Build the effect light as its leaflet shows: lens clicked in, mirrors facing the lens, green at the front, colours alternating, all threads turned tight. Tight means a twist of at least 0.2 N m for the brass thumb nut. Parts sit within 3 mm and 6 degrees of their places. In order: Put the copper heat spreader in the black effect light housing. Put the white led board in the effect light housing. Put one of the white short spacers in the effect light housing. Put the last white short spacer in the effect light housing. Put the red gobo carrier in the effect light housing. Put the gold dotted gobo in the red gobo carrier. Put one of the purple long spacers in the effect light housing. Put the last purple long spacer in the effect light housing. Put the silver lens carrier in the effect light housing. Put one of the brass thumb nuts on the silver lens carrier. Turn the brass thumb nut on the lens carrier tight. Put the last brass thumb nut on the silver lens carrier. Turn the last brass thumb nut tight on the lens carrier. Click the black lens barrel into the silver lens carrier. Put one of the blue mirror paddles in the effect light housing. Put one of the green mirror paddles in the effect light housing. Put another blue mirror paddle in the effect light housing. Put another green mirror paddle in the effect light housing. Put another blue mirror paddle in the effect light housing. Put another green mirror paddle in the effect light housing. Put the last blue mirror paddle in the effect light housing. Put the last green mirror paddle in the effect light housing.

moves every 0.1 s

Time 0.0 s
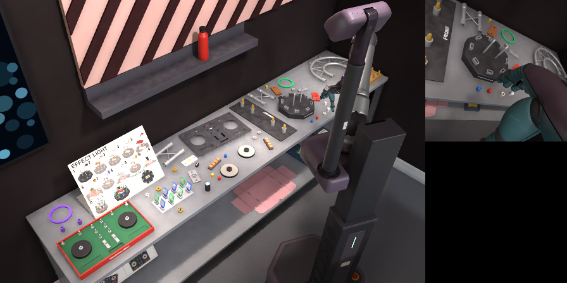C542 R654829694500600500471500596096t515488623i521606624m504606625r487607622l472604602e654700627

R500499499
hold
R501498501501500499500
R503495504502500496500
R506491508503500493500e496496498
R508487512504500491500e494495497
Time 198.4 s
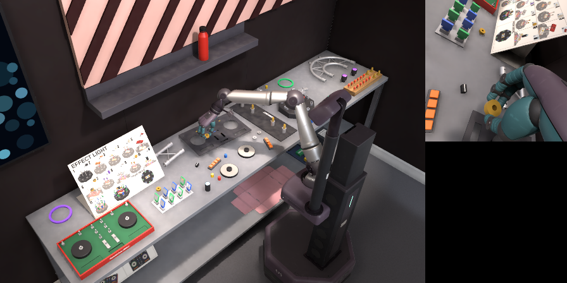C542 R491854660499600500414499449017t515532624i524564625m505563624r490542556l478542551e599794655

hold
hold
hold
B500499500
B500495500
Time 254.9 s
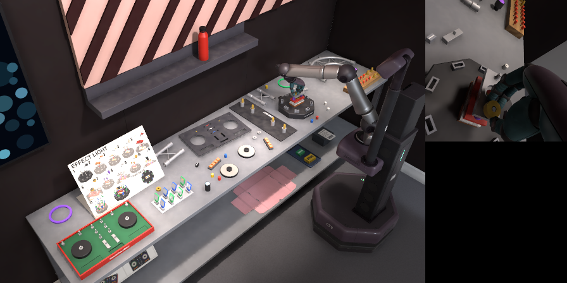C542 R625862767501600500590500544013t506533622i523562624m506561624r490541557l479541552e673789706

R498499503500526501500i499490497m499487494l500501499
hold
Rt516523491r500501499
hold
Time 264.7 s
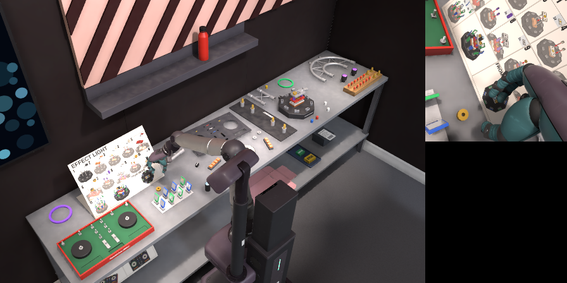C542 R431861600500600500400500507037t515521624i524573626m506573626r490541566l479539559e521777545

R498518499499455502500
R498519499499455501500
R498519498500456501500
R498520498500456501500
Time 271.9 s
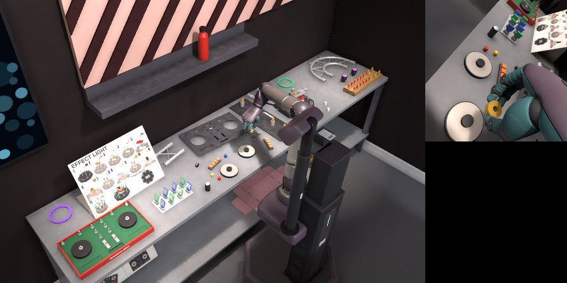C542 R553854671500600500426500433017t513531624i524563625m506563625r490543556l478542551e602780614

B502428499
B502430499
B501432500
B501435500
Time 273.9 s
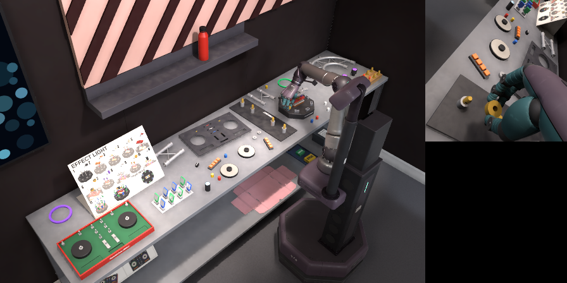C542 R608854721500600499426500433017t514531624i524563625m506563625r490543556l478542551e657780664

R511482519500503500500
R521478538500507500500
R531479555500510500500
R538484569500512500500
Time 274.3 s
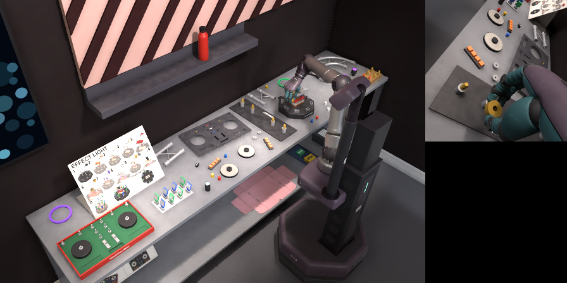C542 R615848733500600499421499438017t514531624i524563625m506563625r490543556l478542551e659782669

R542490577500513500500
R544497580500513500500
R545503580500513500500
R543510577500513500500
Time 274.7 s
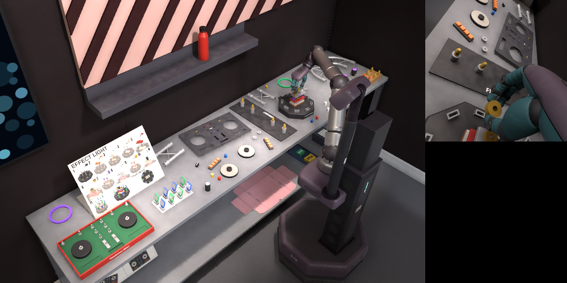C542 R628847758499600499414499450017t514531624i524563625m506563625r490543556l478542551e662793687

R540517571501512500500
R531524554501510500500
R520527535
R511521518
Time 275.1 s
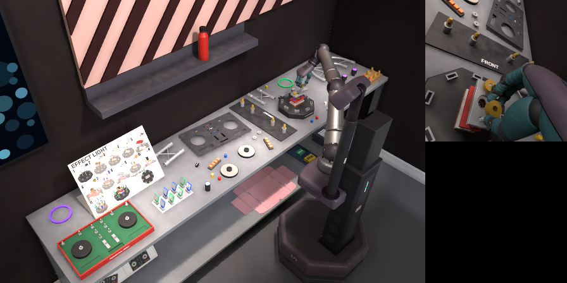C542 R637854775499600499409499459017t514531624i524563625m506563625r490543556l478542551e664809702

hold
R502504502501501500500
hold
hold
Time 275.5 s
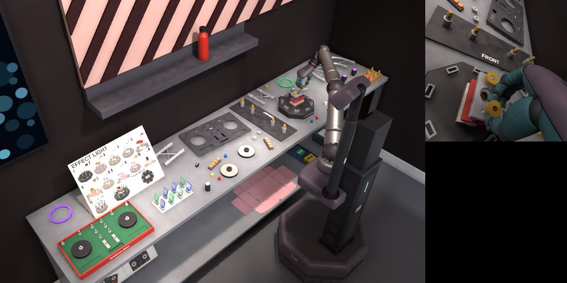C542 R638856777499600500408499460017t514531624i524563625m506563625r490543556l478542551e665812704

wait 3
R499499498
R498498498
hold
hold
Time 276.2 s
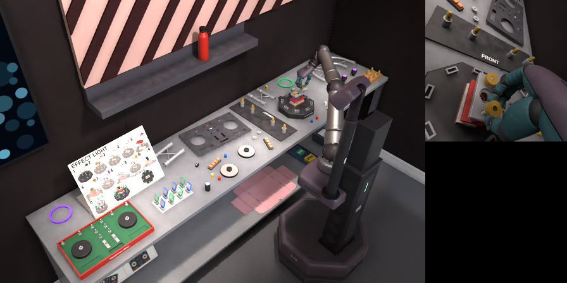C542 R638856776499600500408499460017t514531624i524563625m506563625r490543556l478542551e665811704

hold
hold
R500502499
R501504498
R501505498501500500500
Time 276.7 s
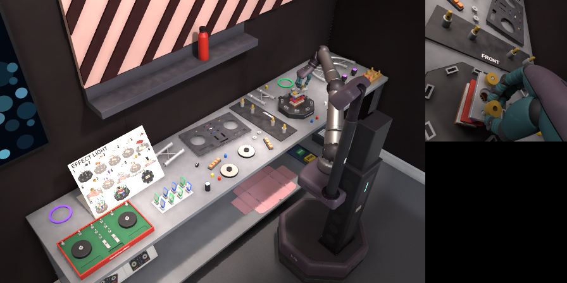C542 R638857776499600500408499460017t514531624i524563625m506563625r490543556l478542551e665811704

R501504499
R500504499
R500503499
hold
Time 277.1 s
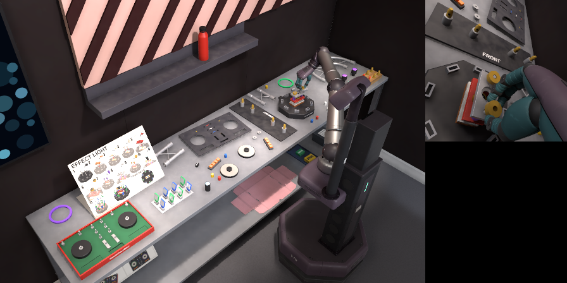C542 R638858776499600500408499460017t514531624i524563625m506563625r490543556l478542551e665811703

hold
hold
R500502499
R500505498501500499500
R500506498
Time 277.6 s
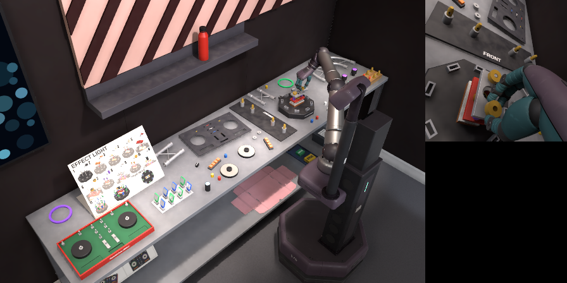C542 R638860776499600501408500460017t514531624i524563625m506563625r490543556l478542551e665810703

R500504498
hold
hold
hold
R500500499499500500500
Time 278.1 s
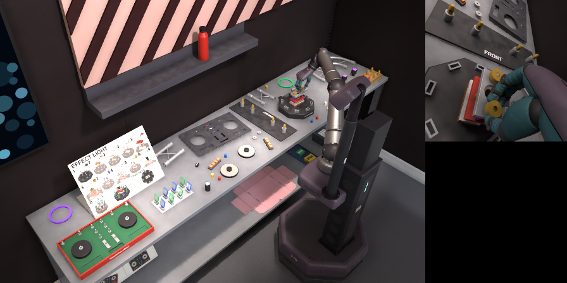C542 R638860776500600501408500460017t514531624i524563625m506563625r490543556l478542551e665810703

R499500499499503500500
R498500499499521500500
R498500499499542500500
R499499498500559500500
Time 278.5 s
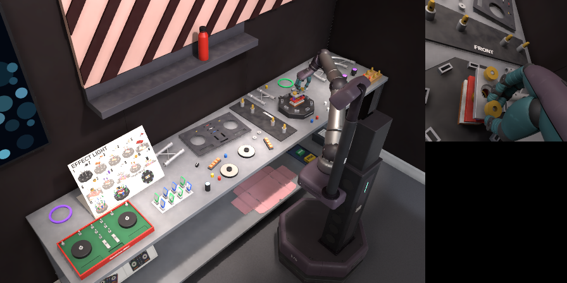C542 R638860776500600500401500484017t514531624i524563625m506562625r490543556l478542551e666805699

R499500498500567500500
R500500498501571500500
R500500499501572500500
R500500499501572500500
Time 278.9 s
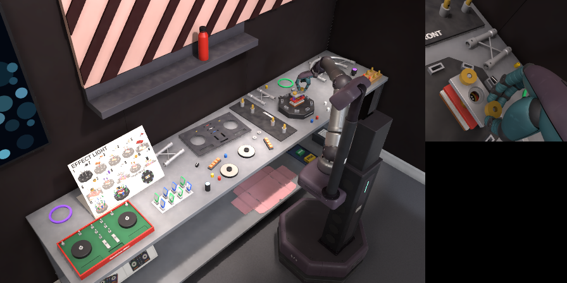C542 R637861776501600499417501556017t514530624i523562625m506562625r490543556l478542551e663789681

R501500499501571500500
R501499499502568500500
R500500498502564500500
R500500499502560500500
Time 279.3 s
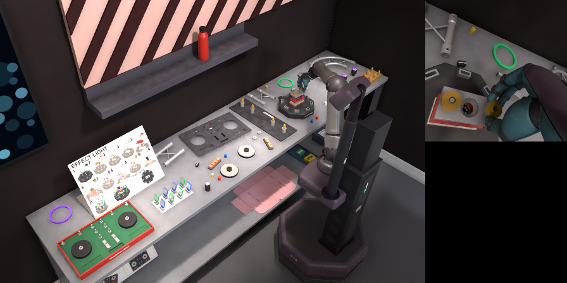C542 R637861776500600499475501597017t513531624i524563625m506563625r490543556l478542551e651781668

R500500499501558500500
R500500499501558500500e438509493
R501500499501562499500
R501499499501566498500
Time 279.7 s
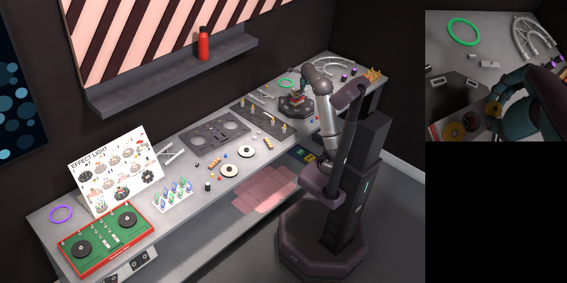C542 R637861776498600499537502593017t514531624i524563625m506563625r490543556l478542551e634783665

R501499499500570498500
R501499499500572498500
R501499499500572498500
R500499499500572498500
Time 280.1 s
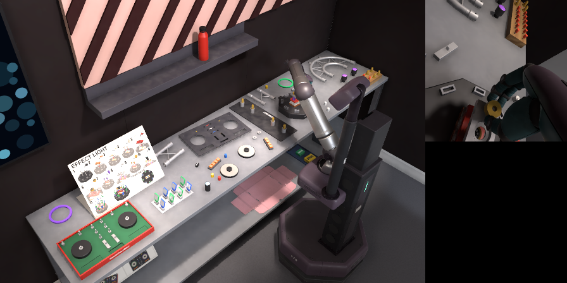C542 R637861776498600500591502541017t514531624i524563625m506562625r490543556l478542551e615795672

R500499499499572498500
R500499499499569498500
R501499498499551499500
hold
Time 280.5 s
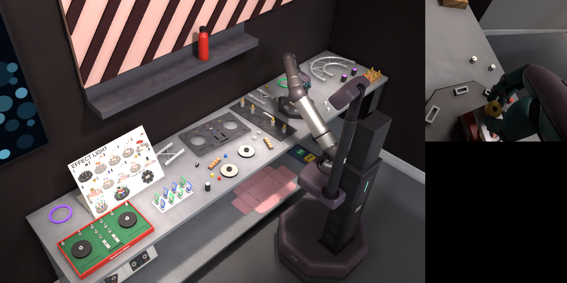C542 R637861777500600501597501476017t513531624i524563625m506562625r490543556l478542551e612812690

hold
R501499498
R501499498499502500500
hold
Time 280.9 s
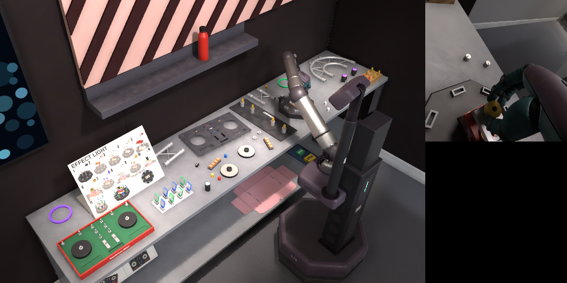C542 R637861776500600501595501469017t514531624i524563625m506562625r490543556l478542551e613814693

hold
Rt503516495i499492498m500495498
Rt501505499i500497500m500498500
Rt500499500i500501500m500501500
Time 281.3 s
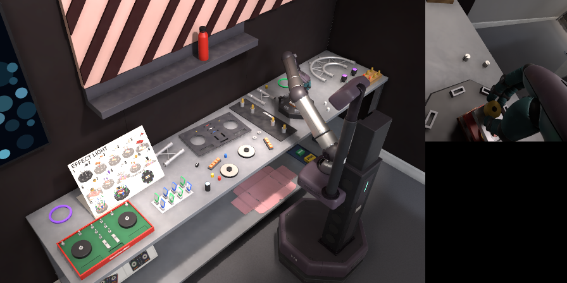C542 R637860776500600501595501469018t514529624i524563625m506562625r490543556l478542551e613814694

R500499499499496500500t500497500i500503500m500503500
R500499499500476500500t500496500i500506500m500506500
R500499499500453500500t500495500i500507500m500508500r500498503l500498504
R500499498500434500500l500499503
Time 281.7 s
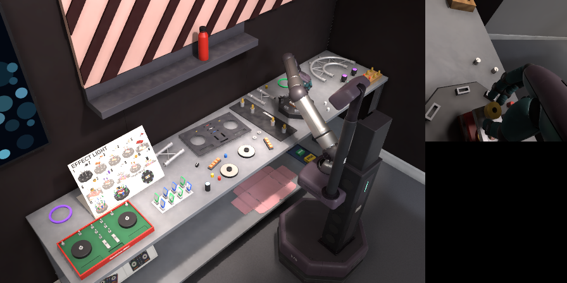C542 R638860777499600500600501496030t514524624i524569625m506569625r490542558l478541553e612810688

R499499498500424499500t501498500r500498507l501498506
R499500498500420499500r500500504l500500503
R498500498501420499500r500500503l500500503
R499500498502424499500r500500502l500500502
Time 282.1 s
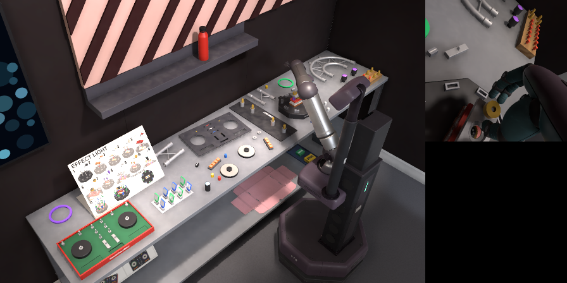C542 R638861776499600498570502571033t515523624i524571625m506571625r490541563l478540557e618792670

R498499498502429499500
R499498499502433499500r500500502
R499497499502437500500r500500502l501500501
R501496500503440500500
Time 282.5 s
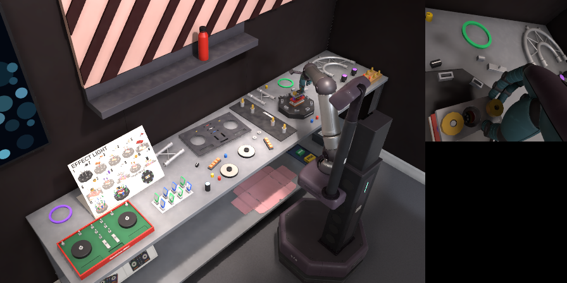C542 R637861776500600497506503600033t515523624i524571625m506571625r490541565l479540559e638782665

R501496500503441501500r500499501l500499501
R501496501502440501500l500499501
R501495501502438501500
R500496501501432502500
